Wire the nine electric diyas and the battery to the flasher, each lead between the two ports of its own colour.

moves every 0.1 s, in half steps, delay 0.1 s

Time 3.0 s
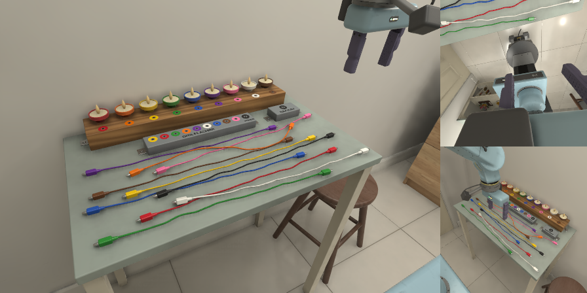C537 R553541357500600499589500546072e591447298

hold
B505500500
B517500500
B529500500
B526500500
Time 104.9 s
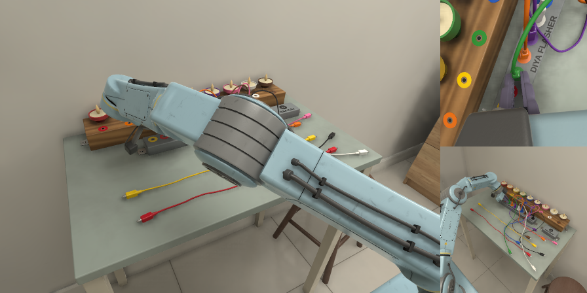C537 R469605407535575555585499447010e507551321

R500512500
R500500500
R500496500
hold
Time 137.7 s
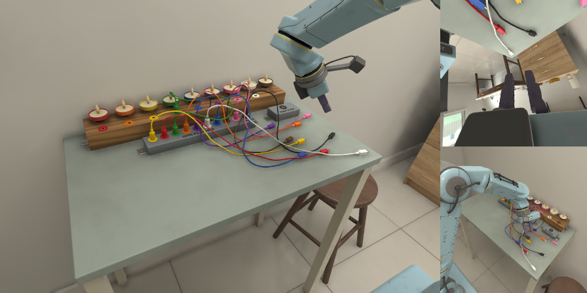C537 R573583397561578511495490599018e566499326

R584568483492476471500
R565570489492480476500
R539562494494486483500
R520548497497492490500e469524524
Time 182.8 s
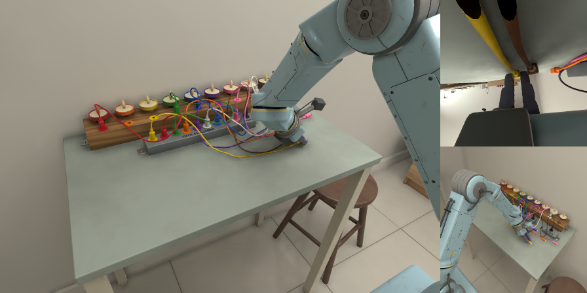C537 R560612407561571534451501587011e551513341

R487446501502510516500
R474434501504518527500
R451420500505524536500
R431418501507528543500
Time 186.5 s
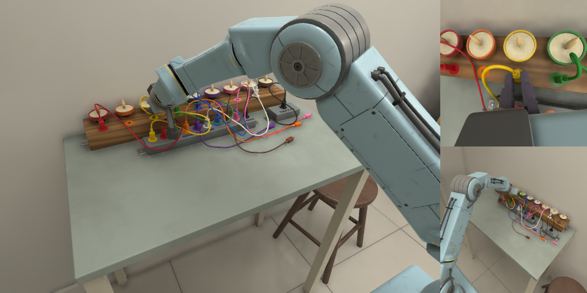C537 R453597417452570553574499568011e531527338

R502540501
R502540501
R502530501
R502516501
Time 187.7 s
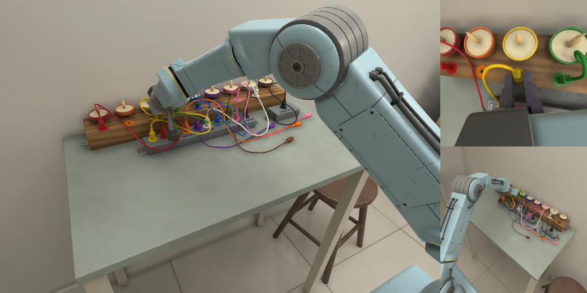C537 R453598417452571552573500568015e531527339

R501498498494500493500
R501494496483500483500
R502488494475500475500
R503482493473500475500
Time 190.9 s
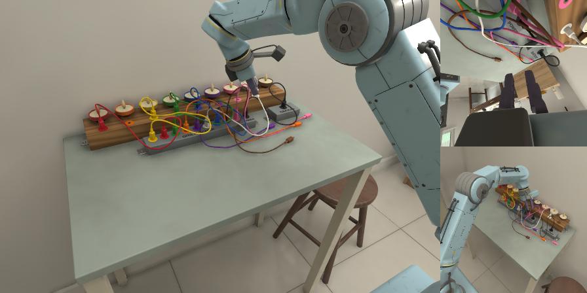C537 R530583420550583522485483597018e548517343

R594554513494464459500
R580560514494466461500
R566562513494470466500
R544558508497478475500
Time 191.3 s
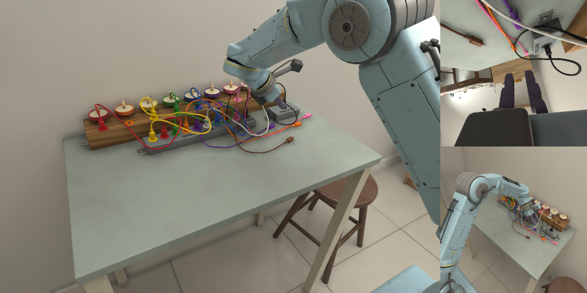C537 R547594423564570532460495591018e548517344

R526546504499488487500
R512534502
R506526502501498498500
R502512501
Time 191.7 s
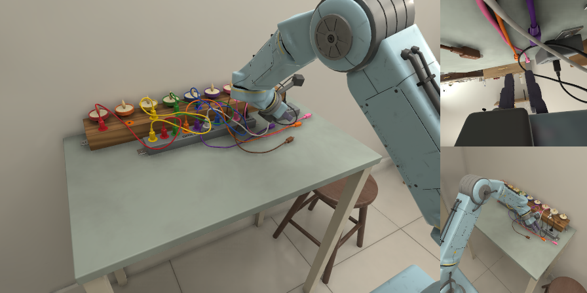C537 R552603424567564537452500588018e545521346

hold
R500500500
hold
R499500497
R496498481498494499500
R491498462497488501500
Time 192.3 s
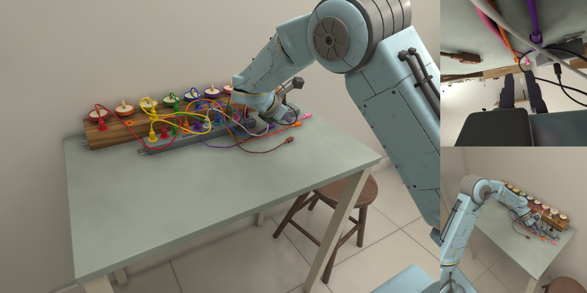C537 R552604424567564537452500588018e545521346

R489500440499480502500
R491506430499476502500
R501516442498478499500
R510528468498484499500
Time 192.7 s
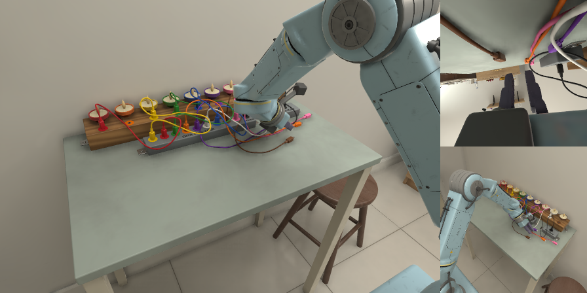C537 R550605411560565546439500579018e546513336

R513530490498490499500
R509524499
R507518505
R505512504
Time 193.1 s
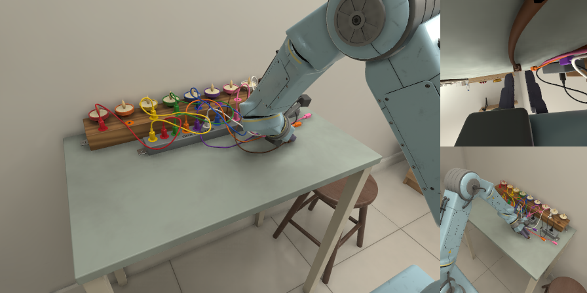C537 R552610409558565550434502575018e546513336

hold
hold
R500500500500500500482
hold
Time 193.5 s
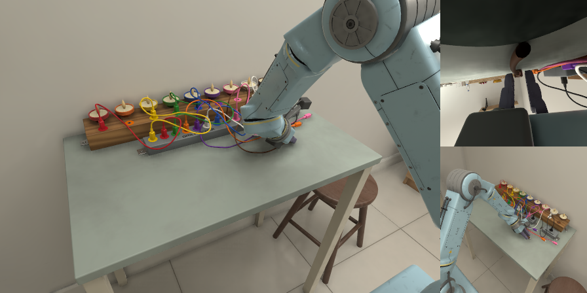C537 R553611409558565550434502575018e545514337

hold
hold
hold
hold
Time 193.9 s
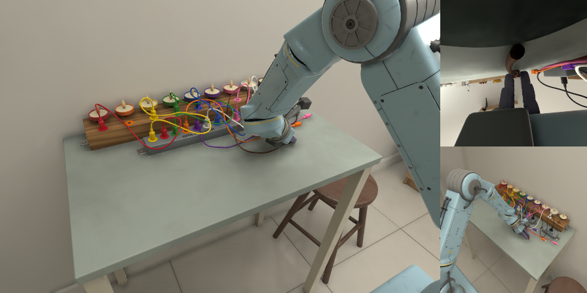C537 R553611409558565550434502575011e545514337

hold
hold
R500484500500502504500
R499466502501504509500
R500450504502514522500
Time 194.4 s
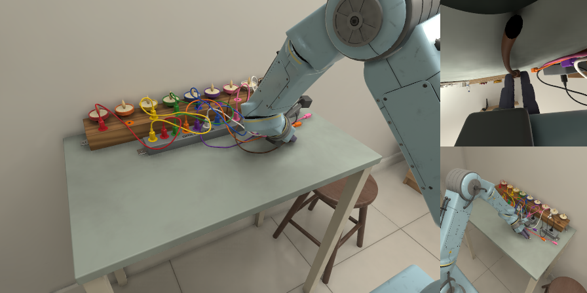C537 R553609409557566549435500576011e546513337

R500442511501526535500
R502434518500532543500
R499434523502532546500
R499436530503532546500
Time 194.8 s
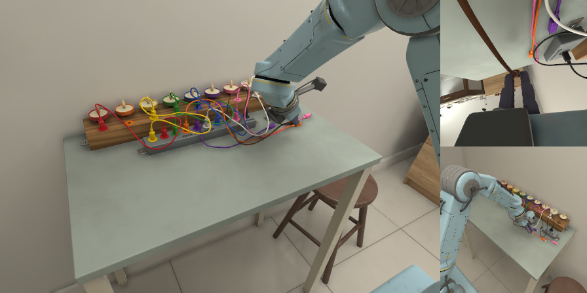C537 R553596412546579540452484586011e558506335

R499440536502532544500
R498444544502532546500
R496450548503534546500
R496456554503532546500
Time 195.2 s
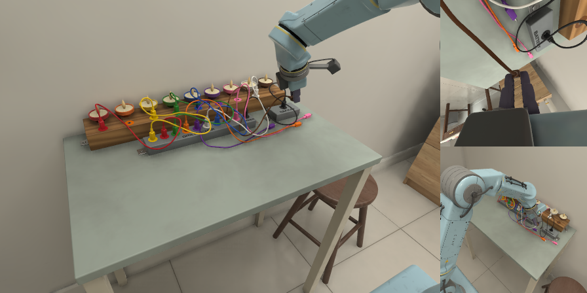C537 R552582422523592532487470595011e571502337

R494460560502532546500
R496468565502532546500
R494476564503532546500
R493482568504532545500
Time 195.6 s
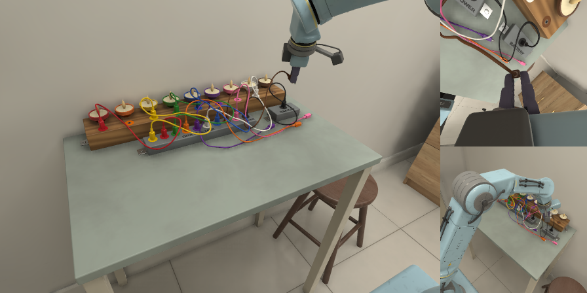C537 R551576433501595531517470594011e576504342

R492490570502532546500
R491502572502532546500
R491510572503534546500
R488524568503534546500
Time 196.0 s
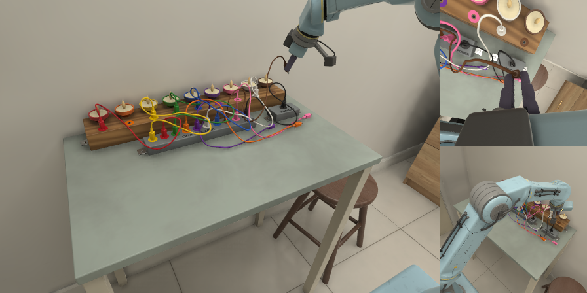C537 R549575451474590536552482583011e583511355

R487536561504532545500
R487548551504530540500
R487552538501524535500
R490550526503514520500
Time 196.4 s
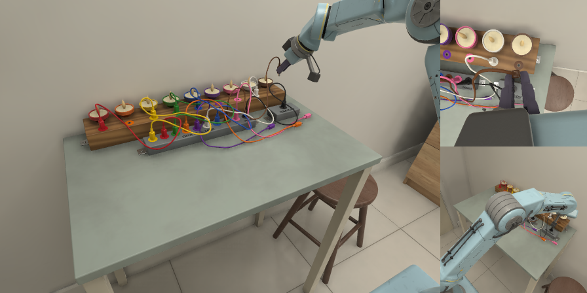C537 R546584462457579545572499569011e588518364

R494542515502506507500
R493530506
R497520503
R497512501
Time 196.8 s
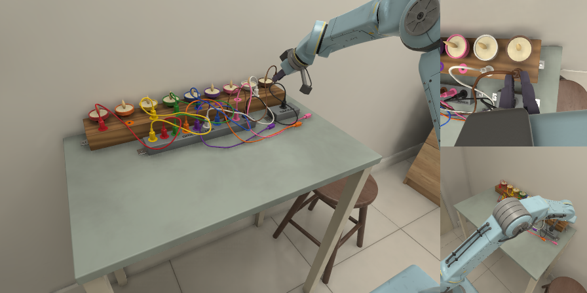C537 R545591464456577547574501567011e588522367

hold
R500500500
hold
hold
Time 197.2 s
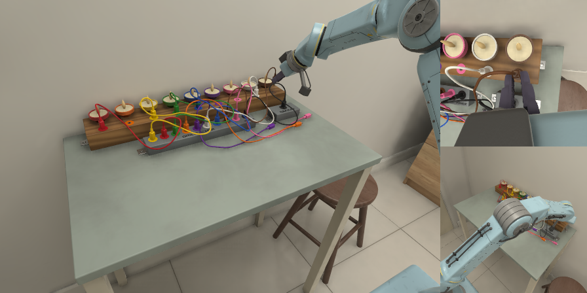C537 R545591464456577546574501567011e588522367

R500502500
R501512498503498499500
R499522497
R499522497
R498520499
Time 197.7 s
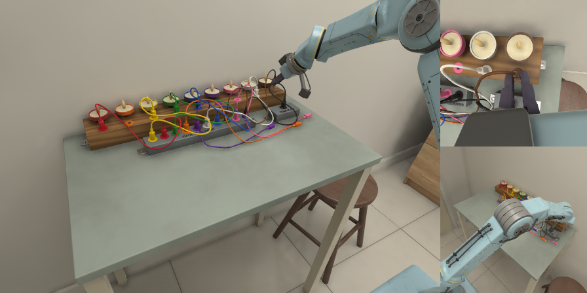C537 R545594464456577547573500568011e589523368

R500518500
R500518500
R500518500
R500524500500500500500
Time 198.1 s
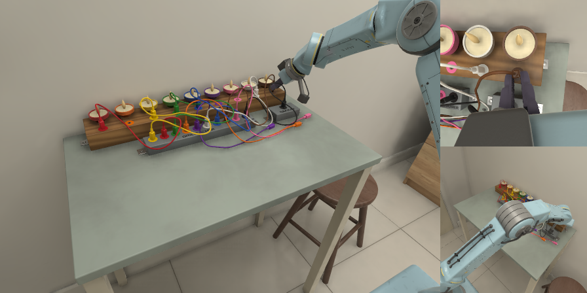C537 R545597464456576547573500568011e590524369

R502532501
R502538501
R502534501
R500528500
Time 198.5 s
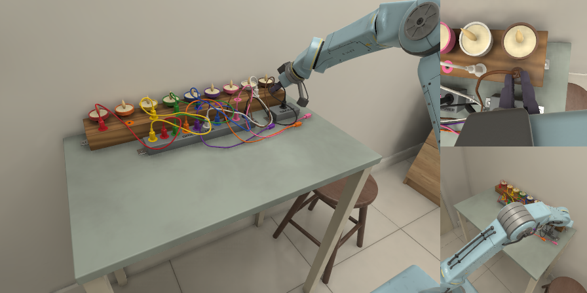C537 R545599464455575549573499568011e591525370

R500514500
R500500500
R500496500
hold
